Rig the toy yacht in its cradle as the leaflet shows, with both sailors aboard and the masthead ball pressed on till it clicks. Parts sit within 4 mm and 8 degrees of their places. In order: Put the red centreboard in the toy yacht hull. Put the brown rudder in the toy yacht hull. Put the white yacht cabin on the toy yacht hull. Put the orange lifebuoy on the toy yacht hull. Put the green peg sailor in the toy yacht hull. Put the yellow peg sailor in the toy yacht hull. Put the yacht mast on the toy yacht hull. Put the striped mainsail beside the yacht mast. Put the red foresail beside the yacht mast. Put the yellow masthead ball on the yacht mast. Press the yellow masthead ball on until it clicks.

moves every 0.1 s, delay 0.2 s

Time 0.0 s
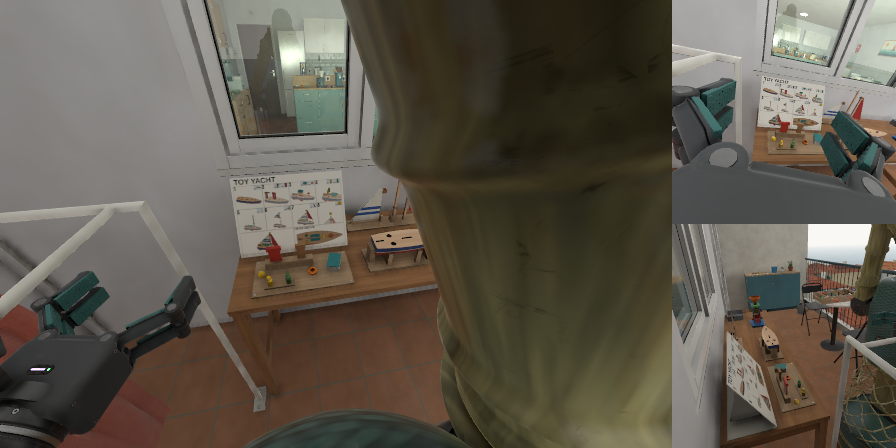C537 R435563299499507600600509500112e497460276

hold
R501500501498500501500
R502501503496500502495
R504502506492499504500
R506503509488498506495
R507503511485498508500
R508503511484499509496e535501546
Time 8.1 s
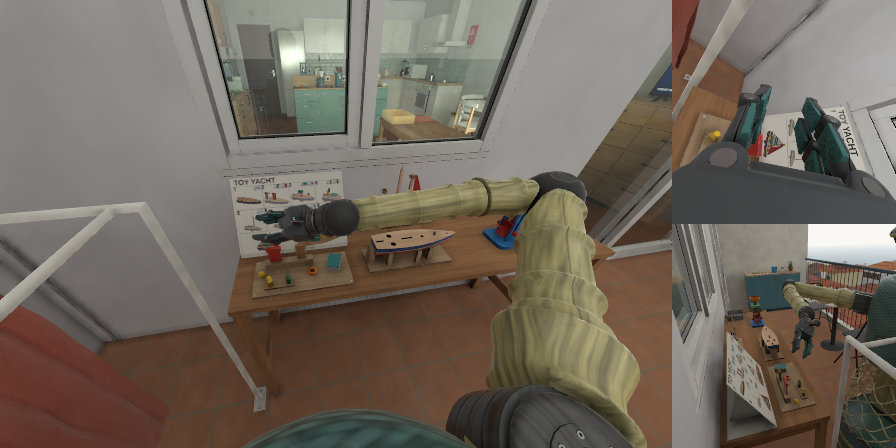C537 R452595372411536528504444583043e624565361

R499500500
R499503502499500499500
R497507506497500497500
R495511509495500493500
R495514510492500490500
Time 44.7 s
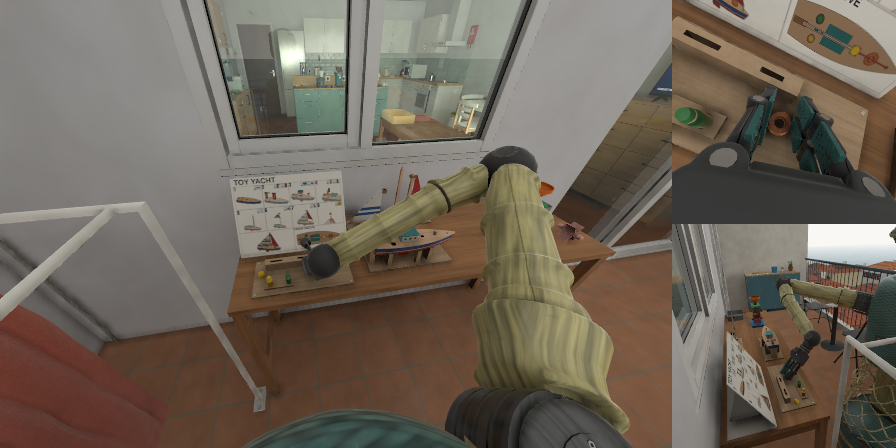C537 R481647386478575563594499534030e601554373

R500491500
R501481500
R507471501500501500500
R515465503500502500500e525488484
R528465506500503500500e538494477
R539470509500505500500
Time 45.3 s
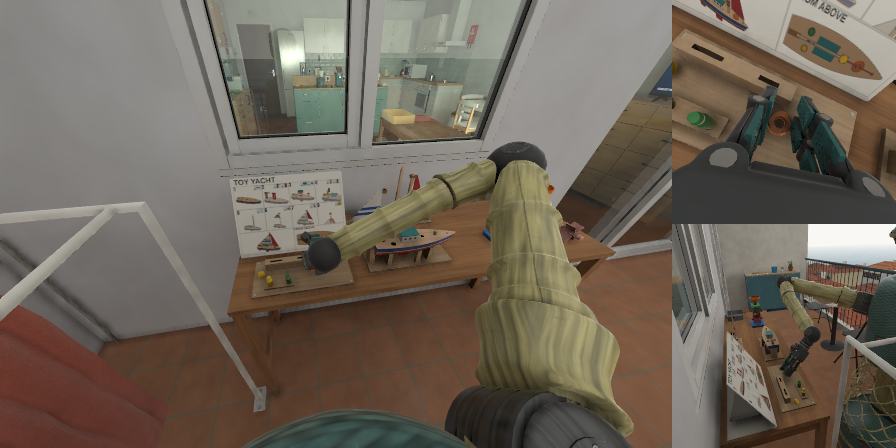C537 R483637387479575563594499533030e608549368

R545475510500505500500
R546479510500505499500
R548482511501506499500
R549484512501506499500
R550486512500506499500
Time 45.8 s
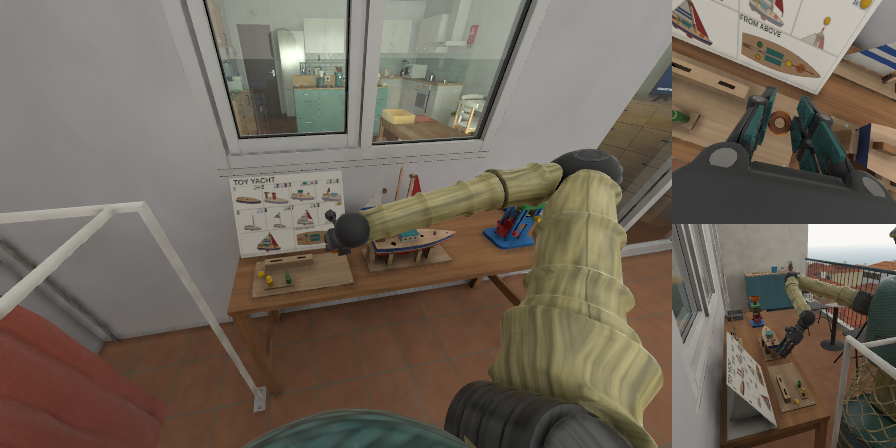C537 R508622392485575565597499524030e635553350

R550488512500506500500
R550490512500506500500
R551491512500506499500
R551491512501506499500
R551492512501506499500
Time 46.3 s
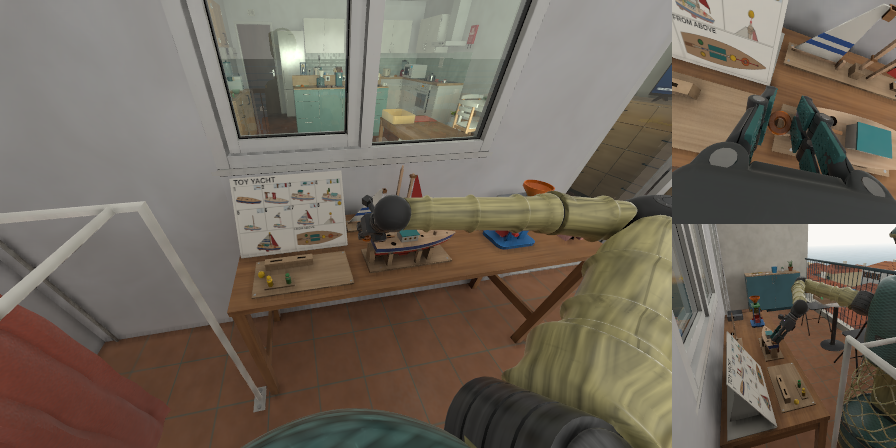C537 R536615398491575565599499514030e657571327

R552493512500506499500
R551494512500506499500
R551495513501506499500
R551497513501506500500e511528467
R552499512500506500500e509525468
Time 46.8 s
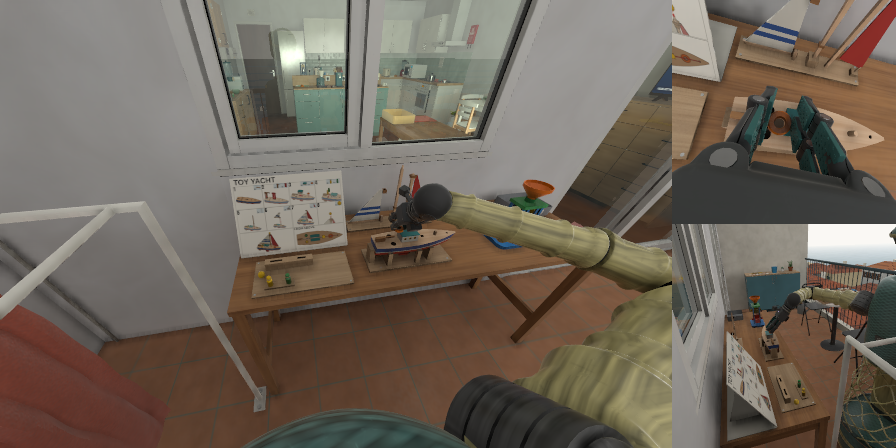C537 R561612404497575566600499505030e668592306

R551502511500506499500
R546506511500506499500
R539511509500504499500
R525513506501503499500
R513513503
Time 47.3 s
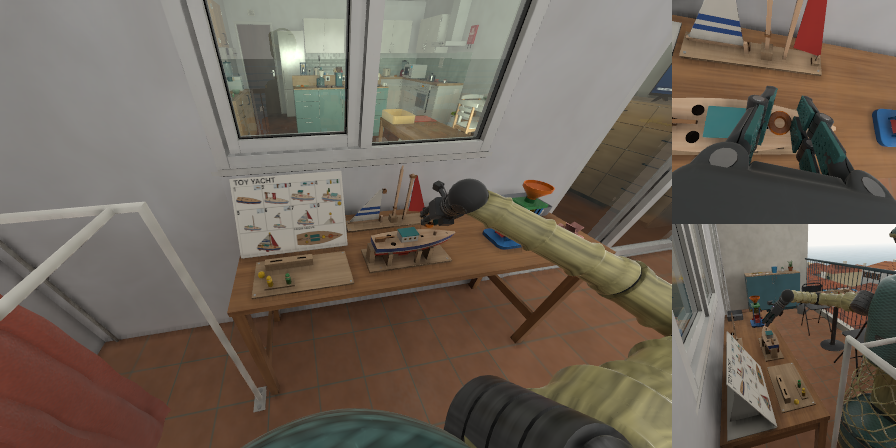C537 R588614410504575566600499495030e671604291

R504508501
hold
R498499499
hold
hold
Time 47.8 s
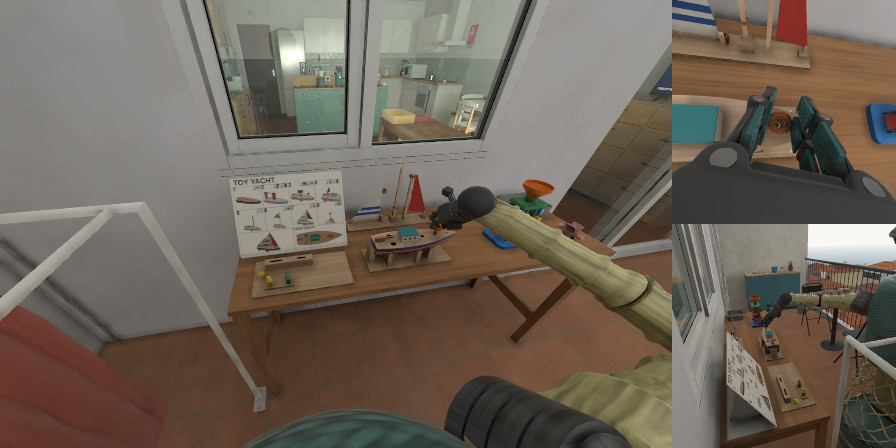C537 R594618411506575566600499493030e671606288

hold
R499501500
R499503499500499500500
R499504499
R499504500500498501500
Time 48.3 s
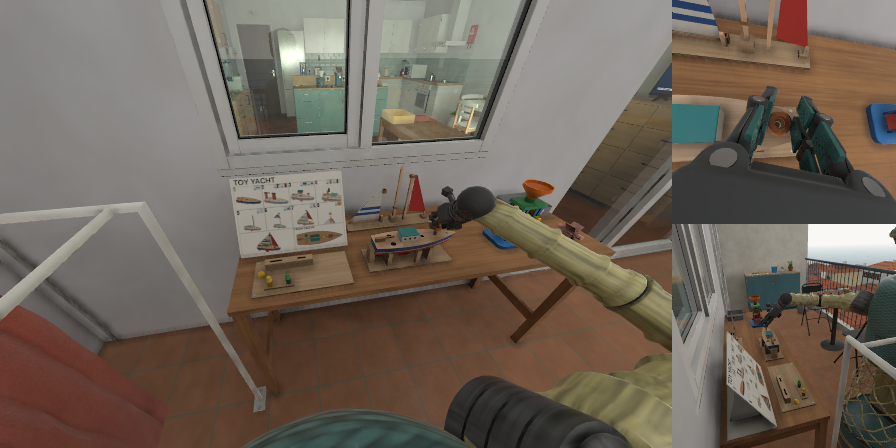C537 R594619411505575566600498494030e671606288

R499504500
R500504499
R500505499
R499505500
R499505500
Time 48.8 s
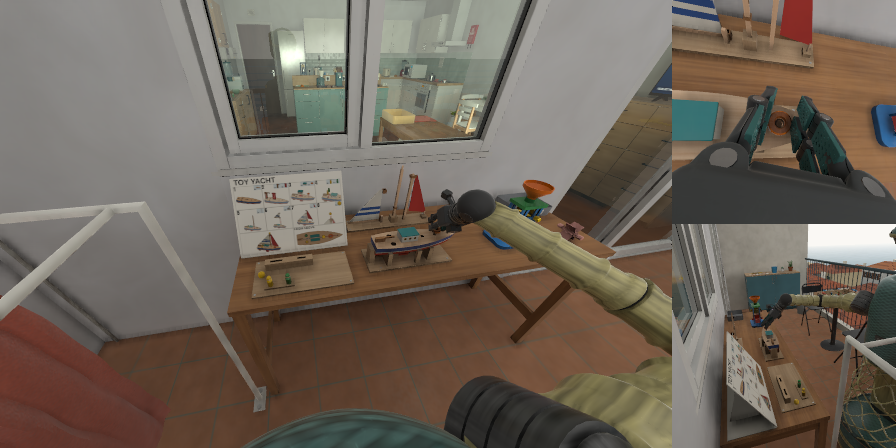C537 R594621411503575566600499496030e671607287

R499504499
R500504499
R500505500
R500504500
hold
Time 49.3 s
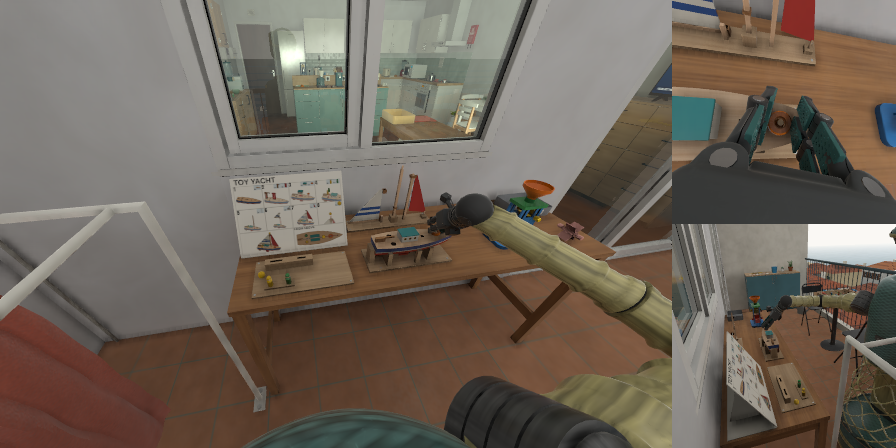C537 R594624411503575566600499496030e672608286

R499499500
hold
hold
R500500499
hold
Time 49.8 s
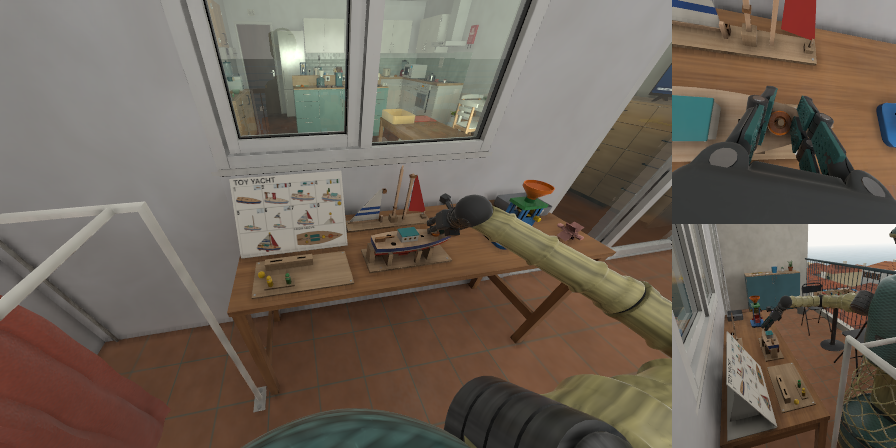C537 R594625411503575566600499496030e672607286

hold
R500499500499500500516
hold
hold
R499499499
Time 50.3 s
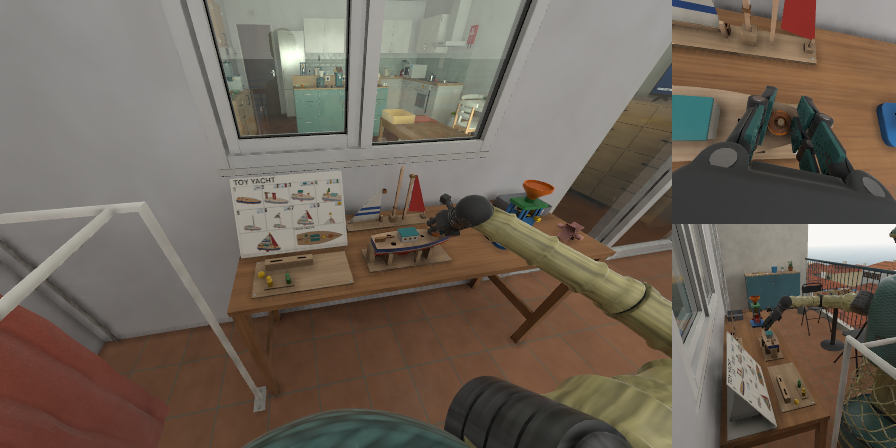C537 R594625411503575566600500496045e672607286

hold
hold
R499491500
R498482500
R492475498
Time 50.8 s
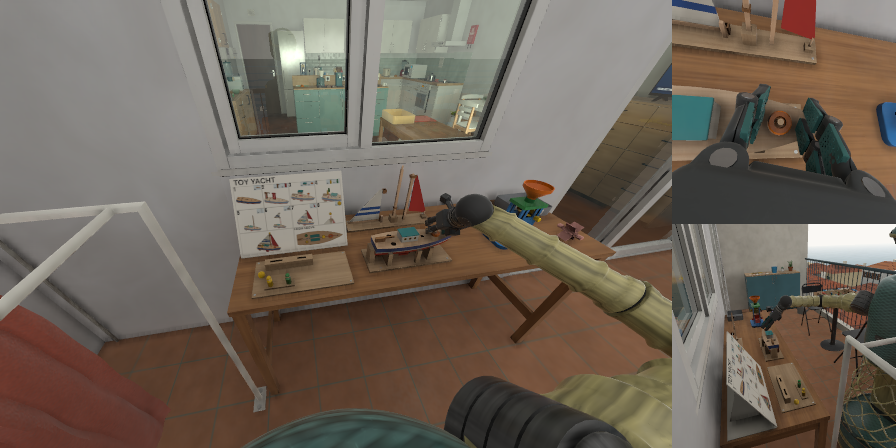C537 R594623411503575566600500495046e671607286

R484473495
R470476491499499499500
R459482488499498499500
R452488487498498500500
R449494486498497500500
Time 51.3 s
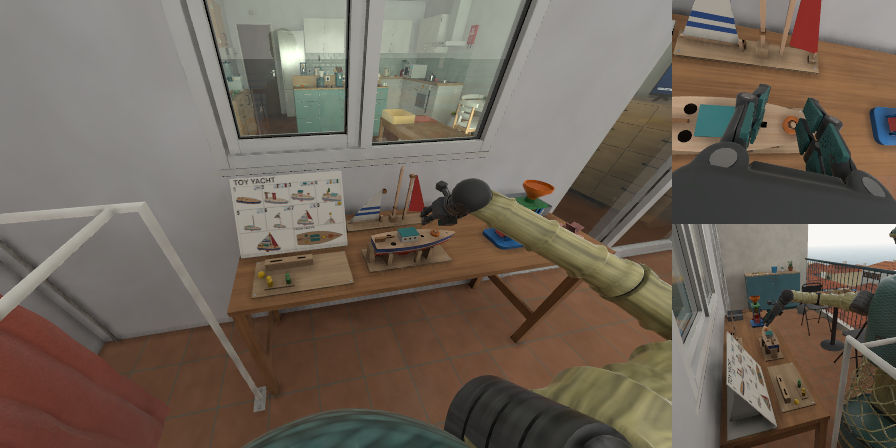C537 R579610407503576565600499497046e670600296

R448498485498497500500
R449500485498497500500
R449502485498497500500
R449503485498497500500
R449505485497497500500
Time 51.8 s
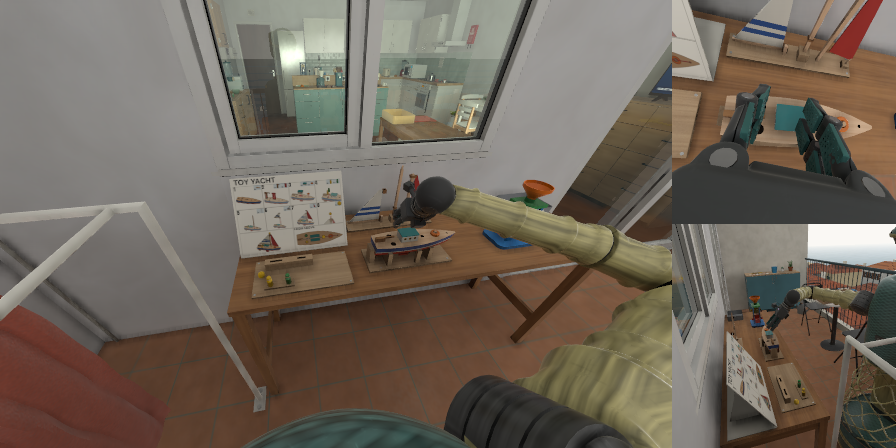C537 R551610399500578563600498502046e664581316

R449505486497497500500
R449506485
R450507485498498500500
R450508485497497500500e458467540
R450508486497497501500
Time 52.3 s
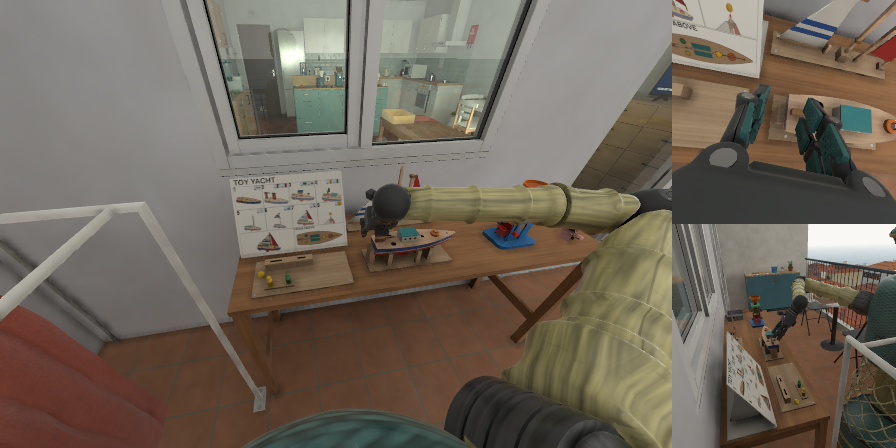C537 R526613393499580560600498505046e646557340

R450509486498497501500
R450509486498497500500
R450511486498497500500
R450512486498497500500
R451513486498497501500e445489528
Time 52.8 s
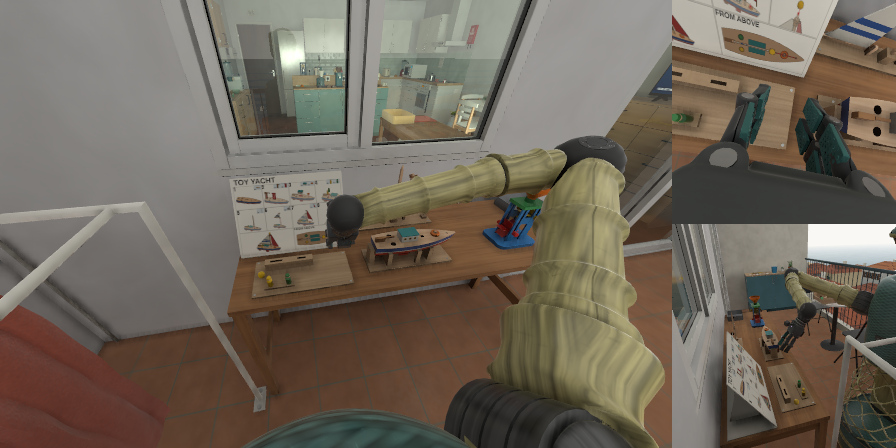C537 R496620384496582557599498511046e618542360

R451513486498497501500e445494525
R452515486497497500500e443495522
R454517487498497500500e445499520
R459520488498498500500
R466521490499498501500
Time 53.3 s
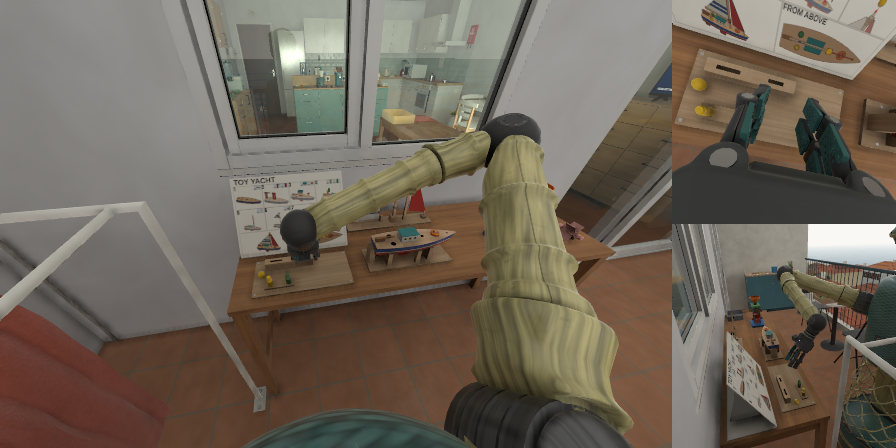C537 R472627378494584554599498515046e587537374

R478519494
R489515497
R496508498
R499503499499500500500
hold
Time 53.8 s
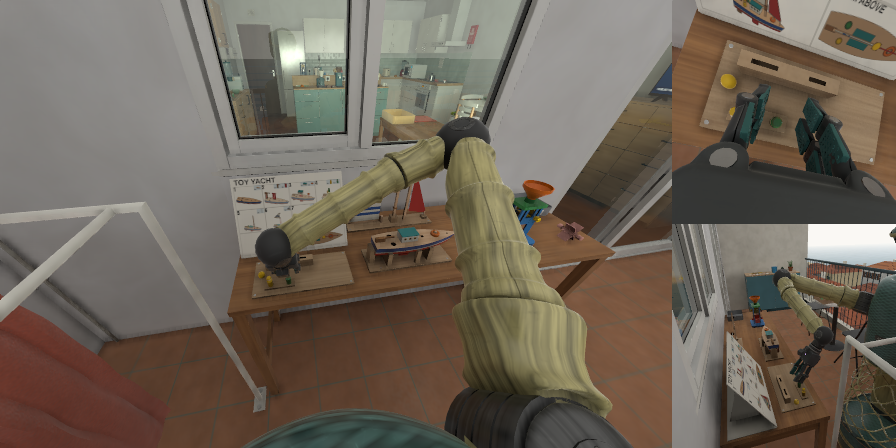C537 R461636375492585553599499516046e572541379

hold
R500507500500499500486
R499514500500499500483
R498516500
R499514500
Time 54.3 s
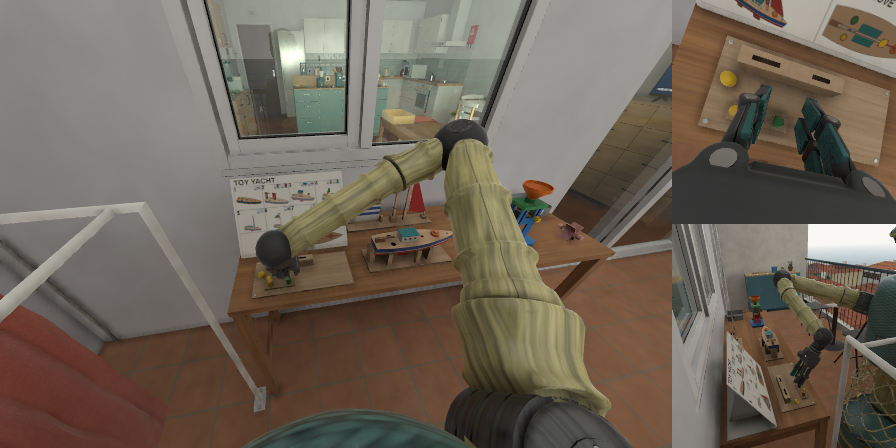C537 R461640375492585552598499517029e571542379

R500508499
hold
hold
R500500500500500500471
hold
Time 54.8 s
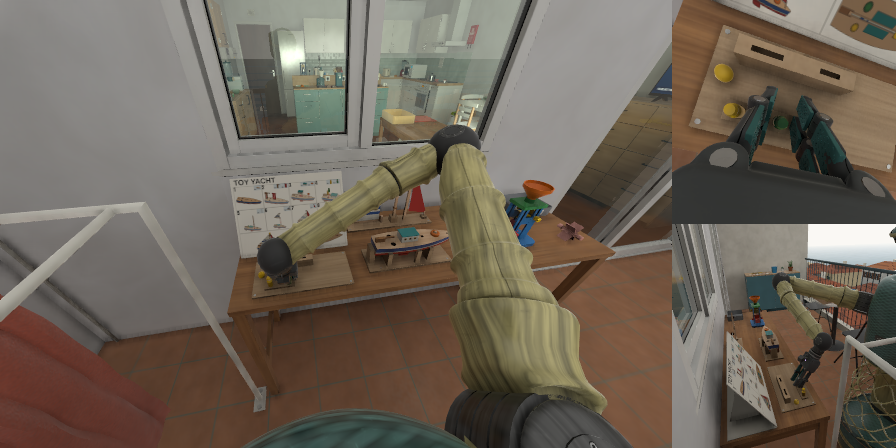C537 R461643375492585552598499517029e570544380

hold
hold
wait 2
R500492500
R501483501
R509475503
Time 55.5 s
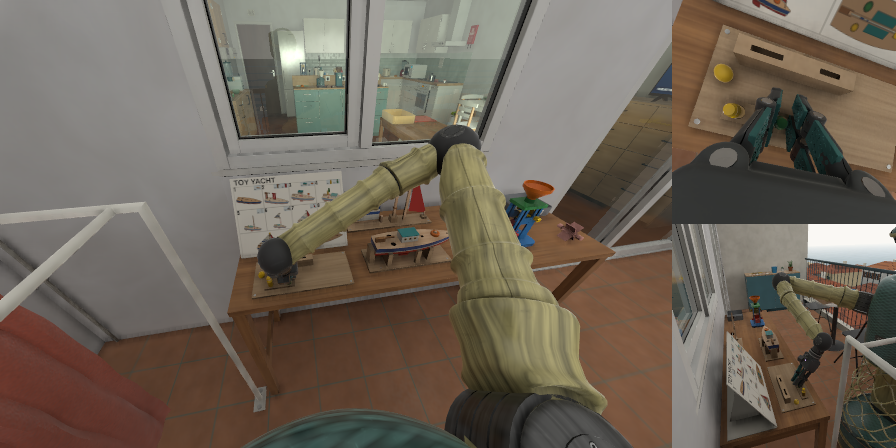C537 R461643375492585552598498517017e570544380

R519471507
R530470512e547493486
R537473514e554497483
R541477517
R542479517
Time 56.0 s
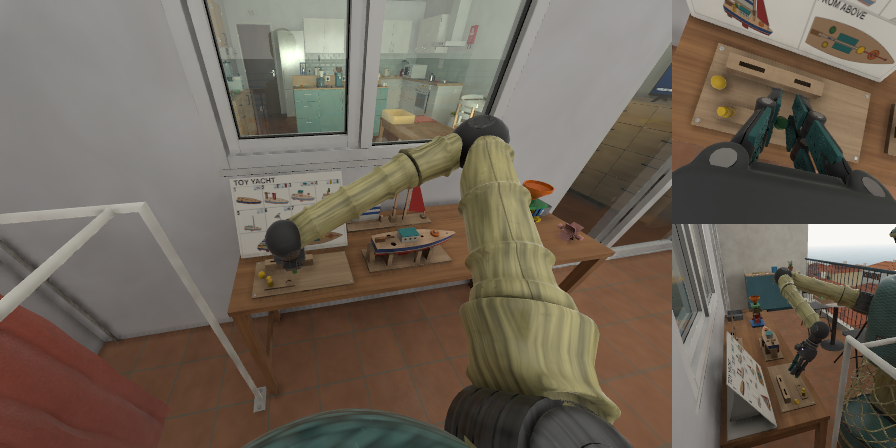C537 R471629379492585552598499518017e590539373

R543481517
R543483518
R544484518500501500500
R544485518
R545486518
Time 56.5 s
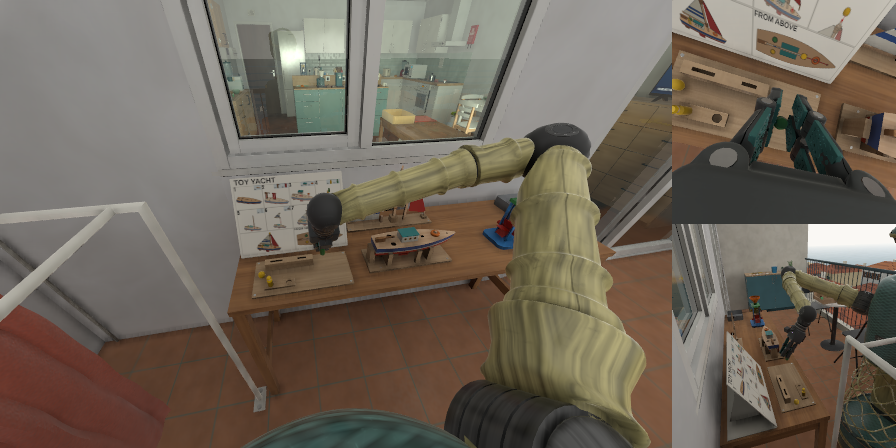C537 R497617389491585551598499517017e620542358

R545487518e545525469
R545489518e541528469
R545491519e538529469
R546493520
R546496519
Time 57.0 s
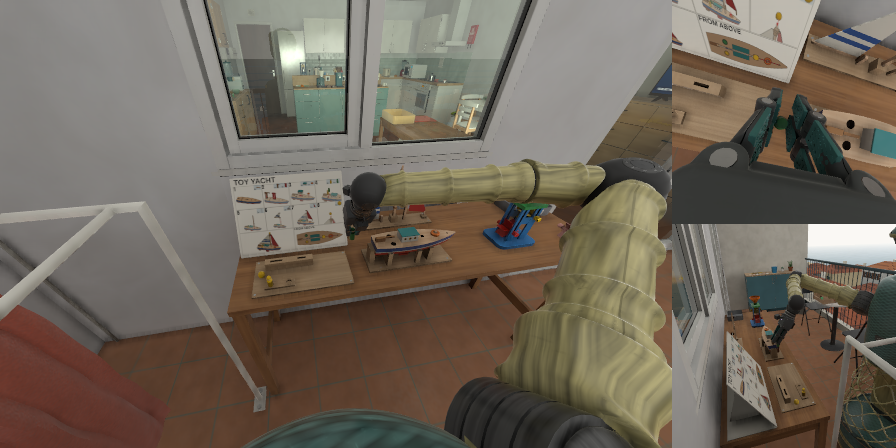C537 R520611398491586551599500517017e645556341

R546500518
R544505518
R535514515
R525520511
R514519506
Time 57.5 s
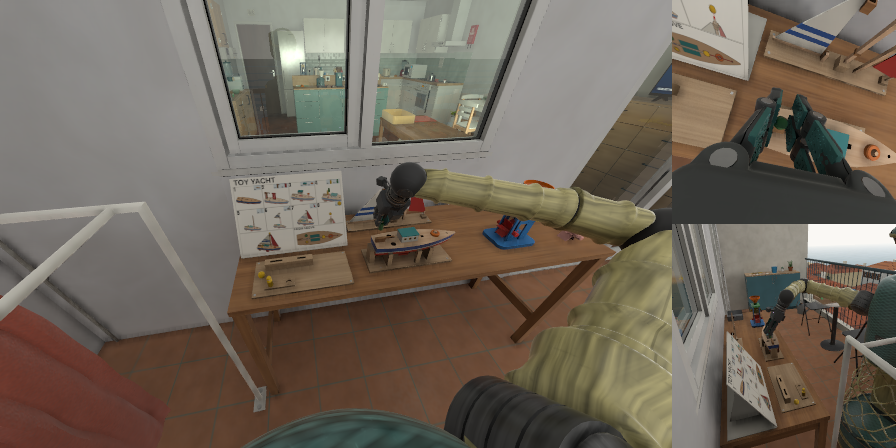C537 R545612408491586551599500517017e659572325

R506515502
R501508500
hold
R499500499
hold
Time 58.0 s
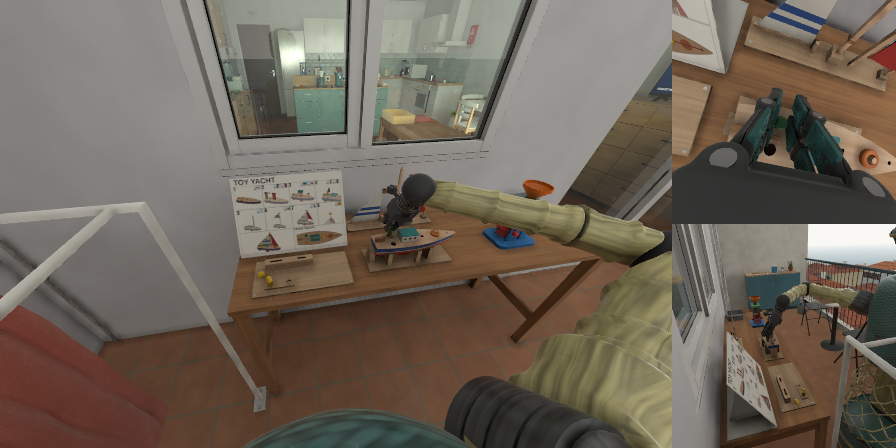C537 R551620410492585551599499517017e661576322

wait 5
R499500499
R499502499
R499504500
R499505500
R499505500500499500500
R499505499
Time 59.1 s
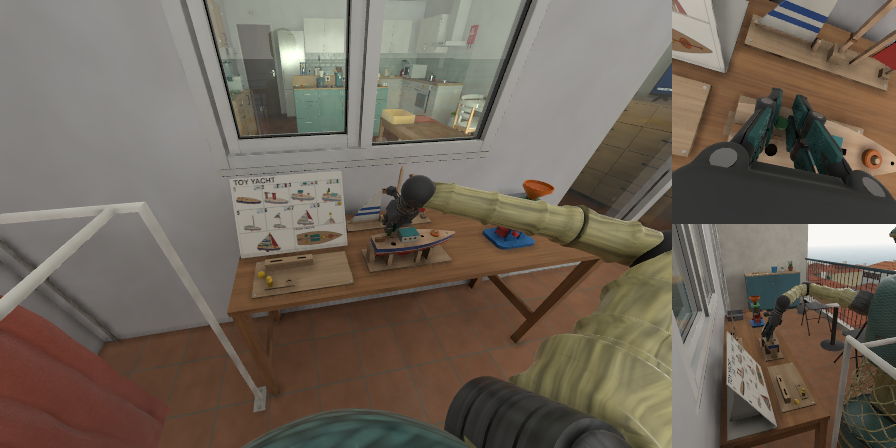C537 R550621410492586551599499517017e661576322

R500505499
R500505500
R500505500
R499505499
R499503499
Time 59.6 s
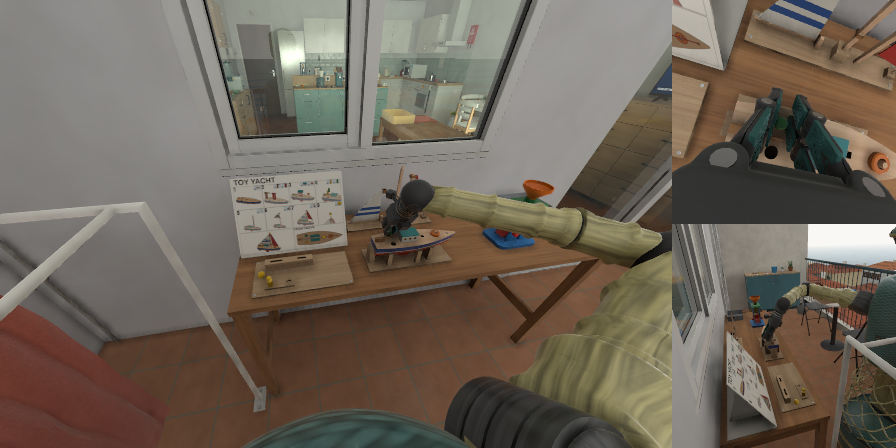C537 R550625410491586551598499518017e661577322

hold
R500499500
hold
hold
R499500499
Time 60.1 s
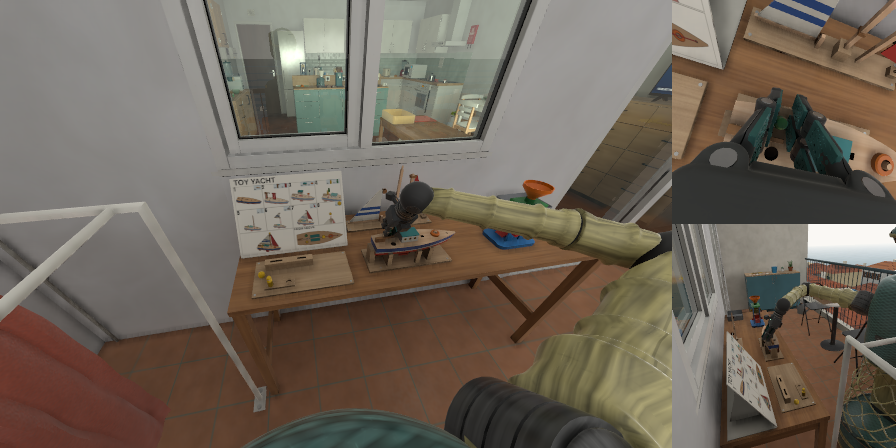C537 R550625410491586551598499518017e661577322

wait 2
R499499500500500500510
R499499500500500500506
hold
R500499499
hold
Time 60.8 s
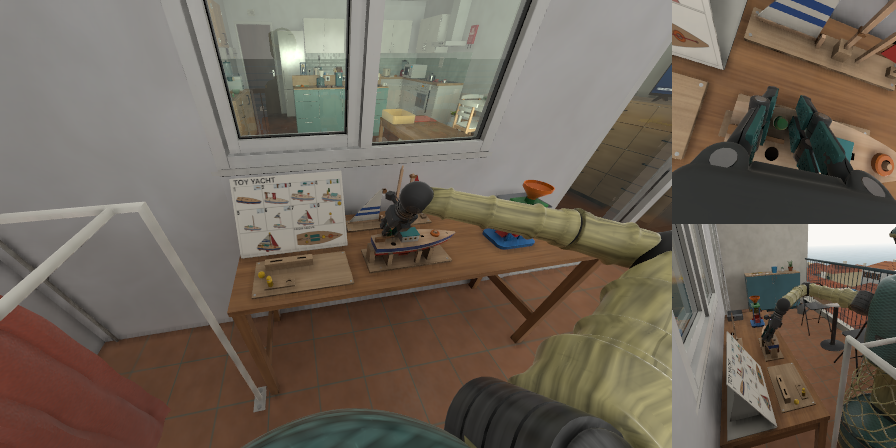C537 R550625410491586551598499518027e661576322

hold
hold
hold
hold
R499491500
R500481500
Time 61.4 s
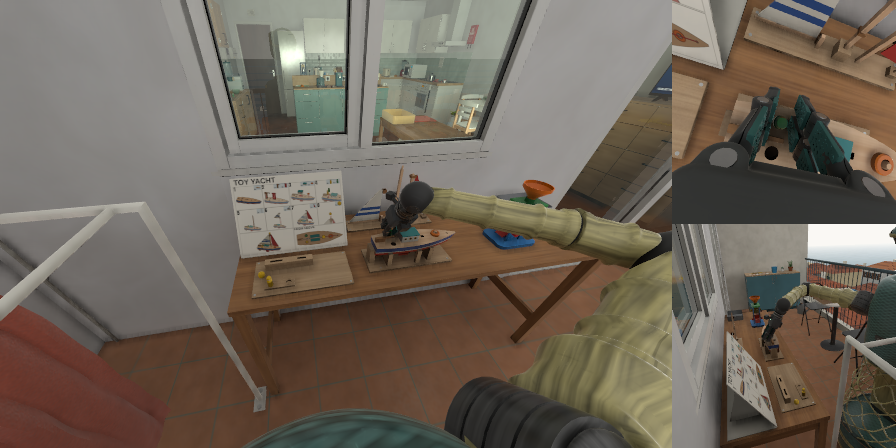C537 R550625410491586551598499518023e661577322

R500474500
R498470499
R492473497
R484479494500500499505
R472485490
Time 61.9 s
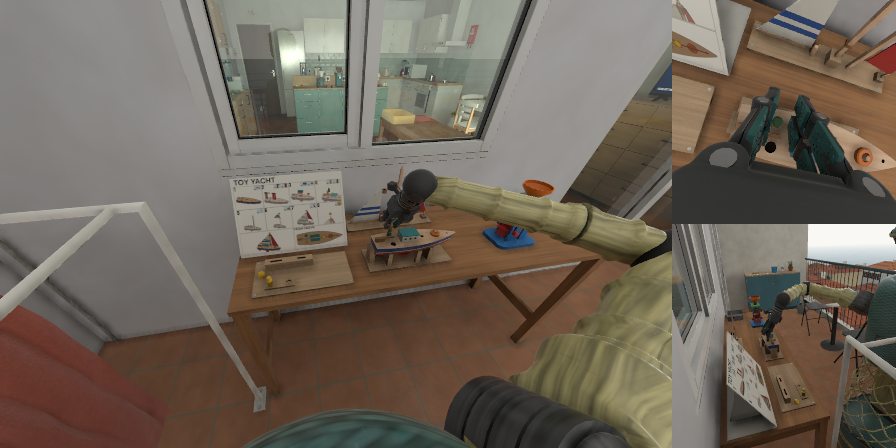C537 R549612410491586551598500518023e660574323

R460491485501500500505
R453497482
R451501481501500501503
R451503481
R452505481501500500503
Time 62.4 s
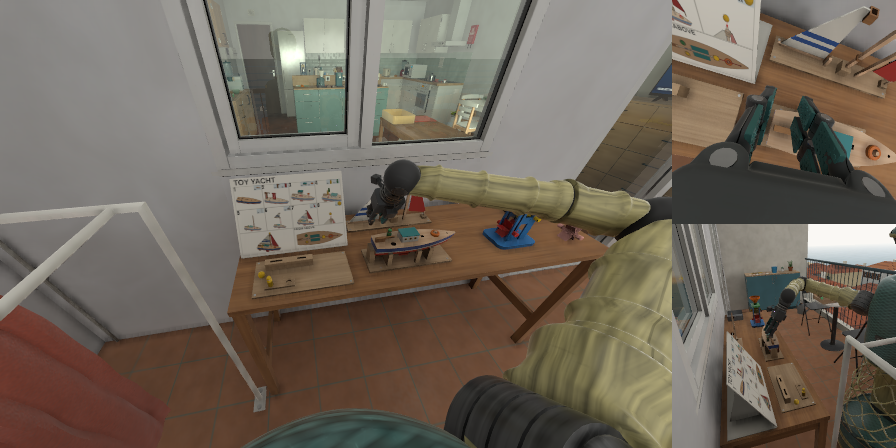C537 R528608402492585553598499517034e649558337

R452507481501500500500e460473533
R452507481501500501504
R453509481
R453509482501499500503
R452510482
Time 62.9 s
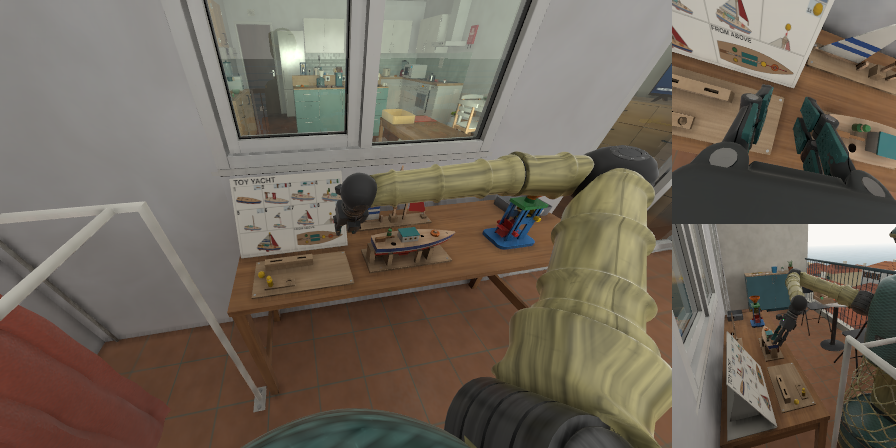C537 R504611393492584554599499517041e625542355

R452511482501500501500e445486528
R453512482
R454513482
R454514482501500500500
R454515482
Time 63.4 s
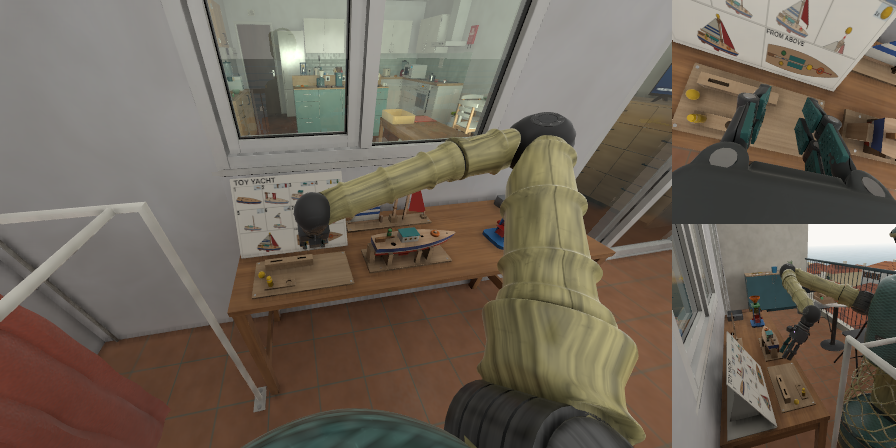C537 R476619383492583556599499517044e594534370

R454517483501499501500e441503516
R456519484e445508514
R462522485
R469523488501500500500
R481520492
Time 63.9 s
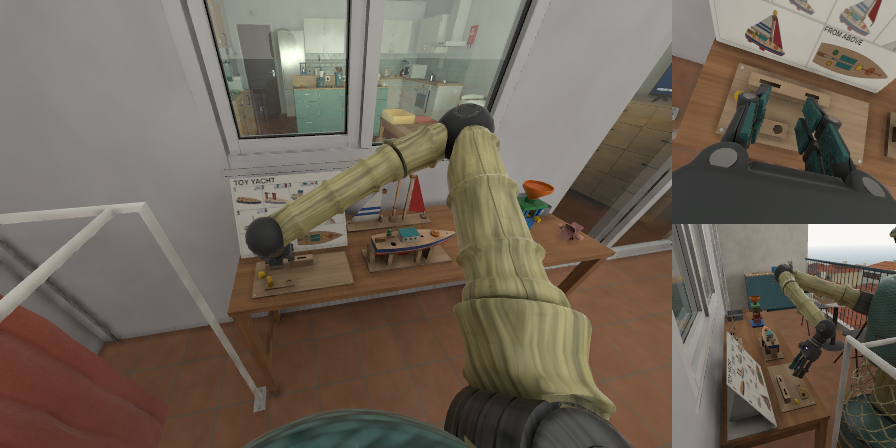C537 R454627374491582557599499517044e562535378

R491516496
R497509498
hold
hold
hold
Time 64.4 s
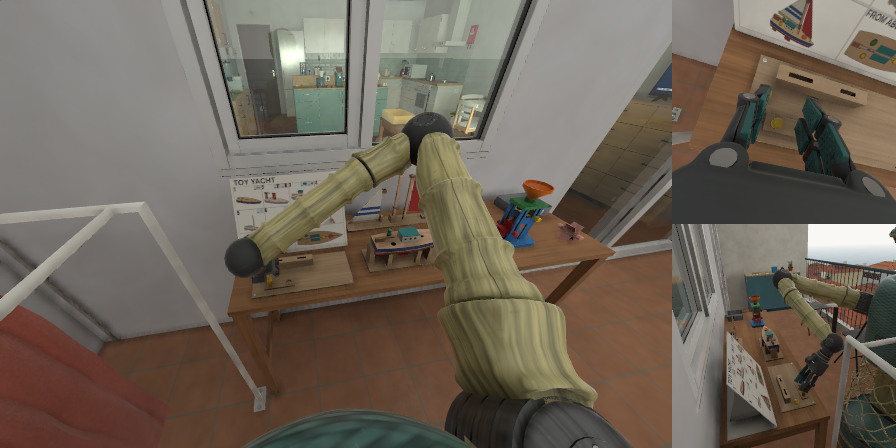C537 R446636372492581558599498517044e552538380

hold
hold
R501500500
hold
hold
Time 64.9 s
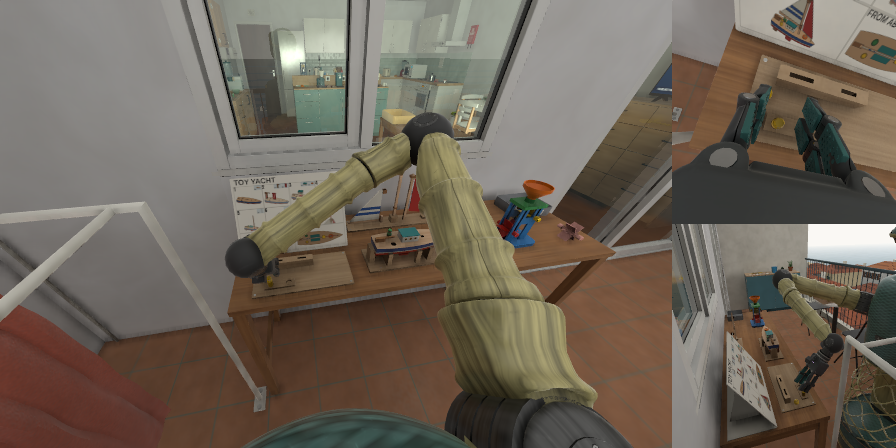C537 R446636372491581558599498517044e553538380

hold
R500508500500500500487
R500515499500500500485
R500517500
R500514500
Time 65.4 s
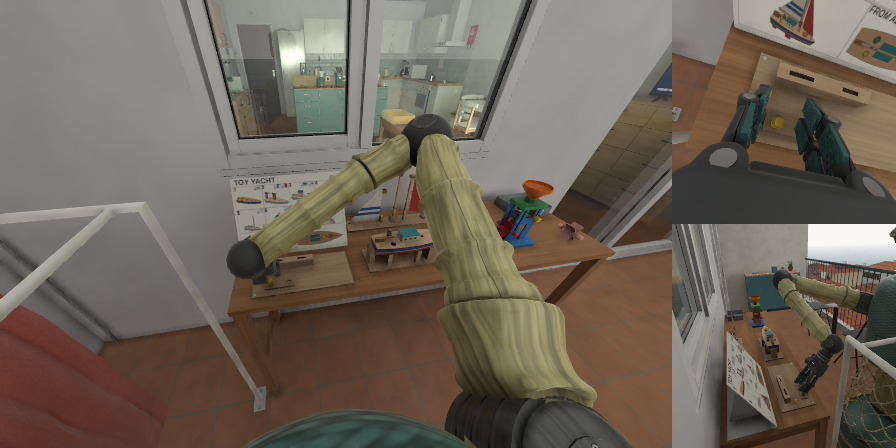C537 R447640372491581558599498517029e552540381

R500508499
hold
hold
R500499500500500500471
hold
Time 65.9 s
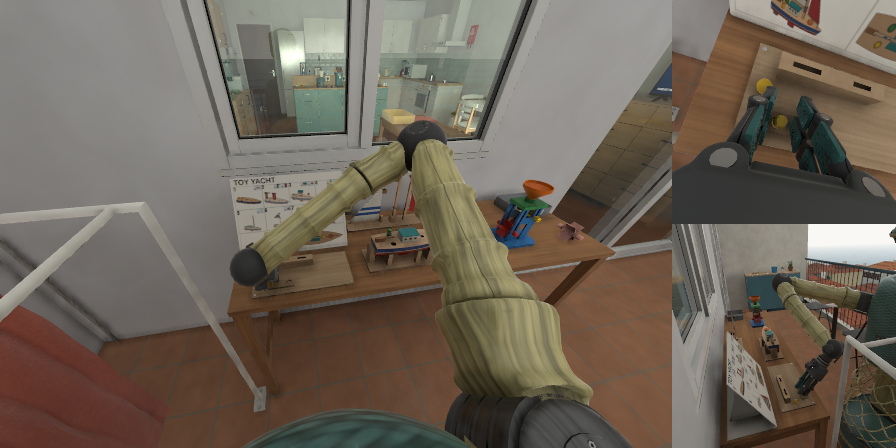C537 R447643372491581558599498517029e551542381

hold
hold
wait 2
R500492500
R502483500
R510476502
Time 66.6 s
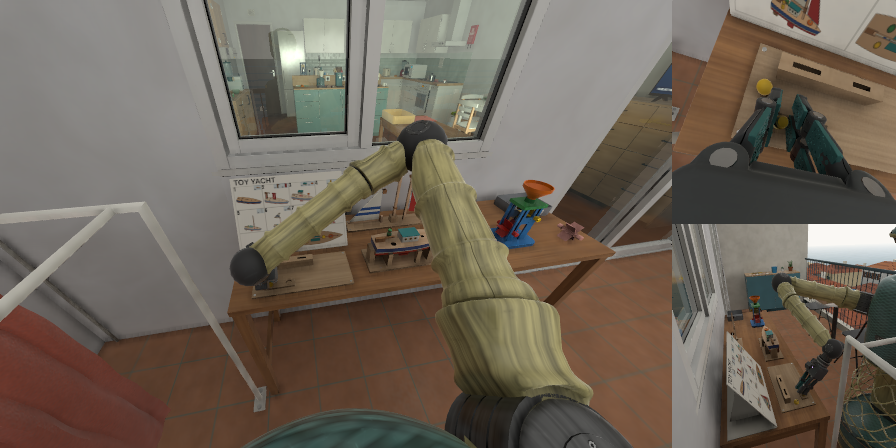C537 R447643372491581558599498517017e551542381

R520472505
R531472508
R540475510
R544478512e559495487
R545480512e562500485
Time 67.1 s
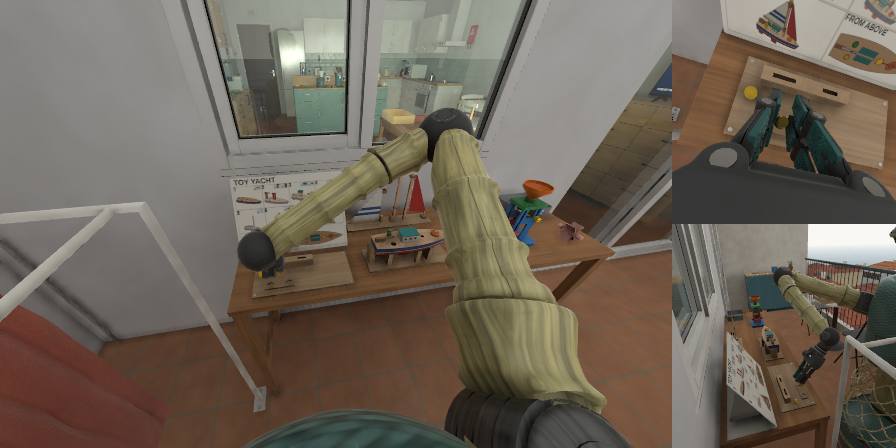C537 R457629374491581558599499517017e571534377

R546482512
R546483513
R546485512
R547486512
R548487513
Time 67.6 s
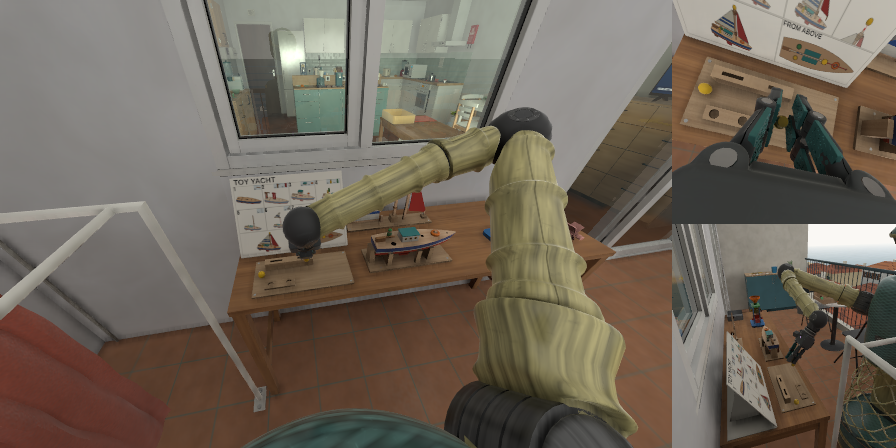C537 R485618382491581558599499517017e605535366

R547488513
R547489513
R547490513
R548491513
R548493513
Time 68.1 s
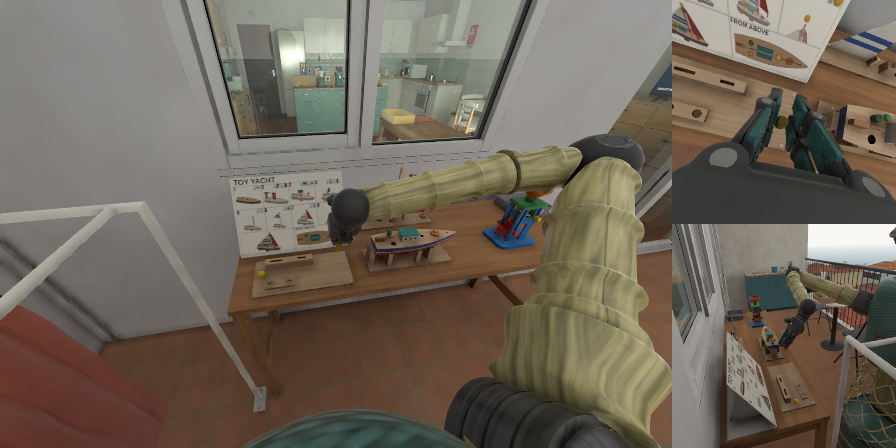C537 R509612388491581557599499517017e636547347

R548494513
R548497513
R548501513
R547506513
R539513511
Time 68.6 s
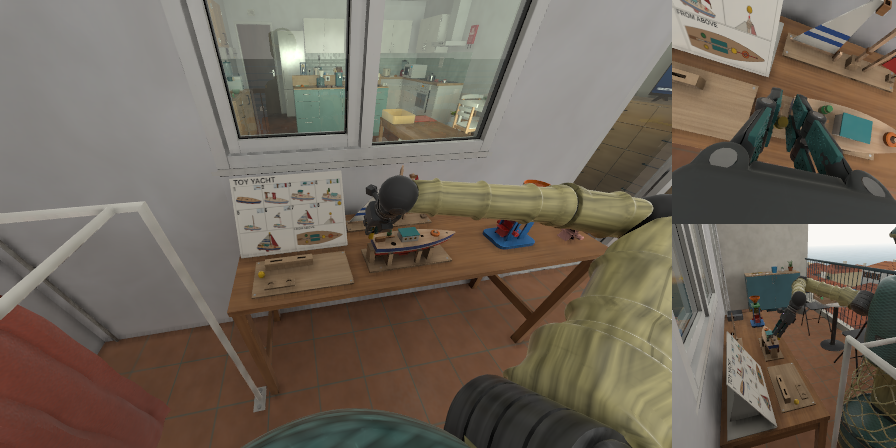C537 R536609395491582557598499517017e658571325

R529519508
R516519505
R506516502500501500500
R501509500
hold
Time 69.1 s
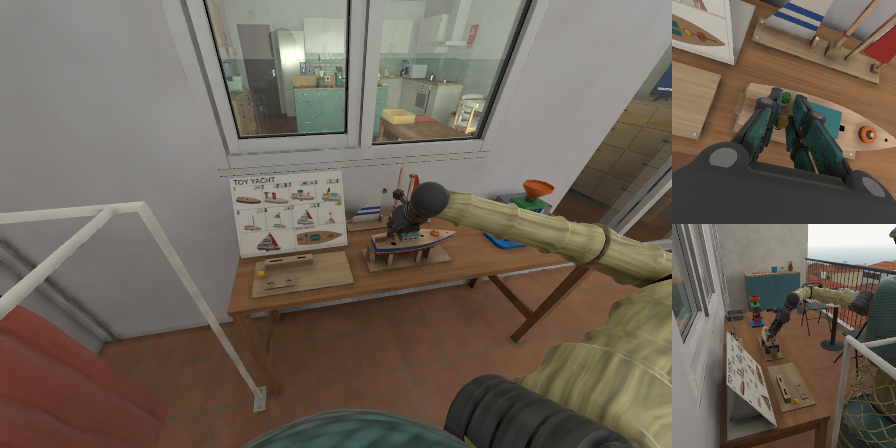C537 R552618399491582557599499517017e665585313

hold
hold
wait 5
R499501499
R499503499500499500500
R499504499
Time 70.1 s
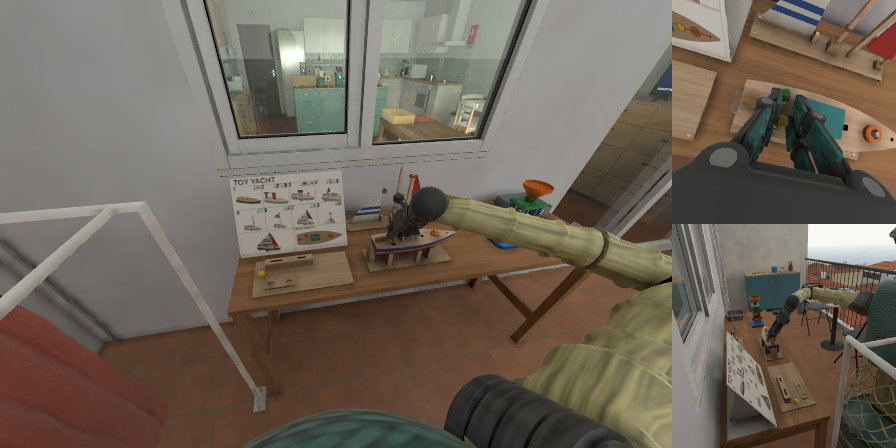C537 R553619399491582557599499516017e665585313

R500505499500499500500
R500505499
R500505500
R499505500
R499505500
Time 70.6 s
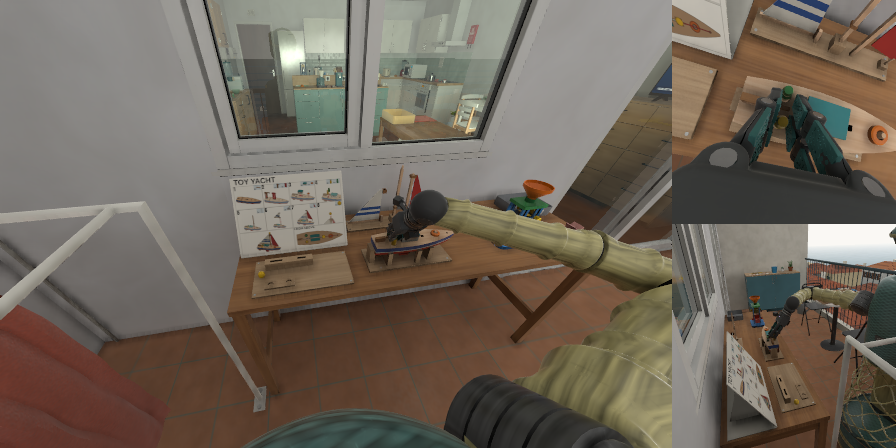C537 R553622399490582557598499518017e665586312

R499505499
R499505499
R499504499
R499500500
hold
